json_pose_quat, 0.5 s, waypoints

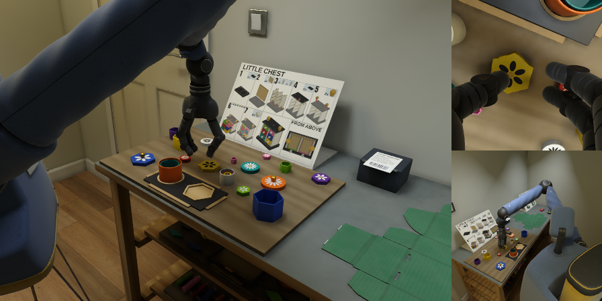R 598 82 78, 0 0 -100, -71 70 0, 39, tips 0 -31 176, 15 30 178, -15 30 178. Base. Camera 300 -876 545, 33 84 -42, 93 -36 2
{"arm": {"position": [0.598, 0.082, 0.078], "rotation": [0.001, -0.388, 0.922, 0.002], "gripper": 0.039, "thumb": [0.000, -0.031, 0.176], "index": [0.015, 0.030, 0.178], "middle": [-0.015, 0.030, 0.178]}, "base": [0.000, 0.000, 0.000]}

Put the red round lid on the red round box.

{"arm": {"position": [0.566, 0.147, 0.058], "rotation": [-0.001, -0.365, 0.931, 0.004], "thumb": [0.000, -0.032, 0.176]}}
